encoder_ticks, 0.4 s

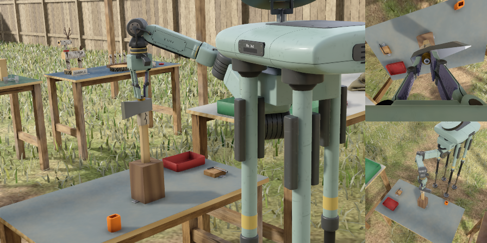R joints 12 110 -74 64 -78 112 -126, 770 221 424, 0 0 -100, -5 100 0, 20. Torso joints 618. Base. Camera -1097 818 784, 90 -37 -24, -39 -92 -4
2188,3297,1203,2779,1160,3323,613,20,618,0,0,2048

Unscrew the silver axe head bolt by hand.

2195,3320,1167,2782,1197,3301,1219,20,618,0,0,2048
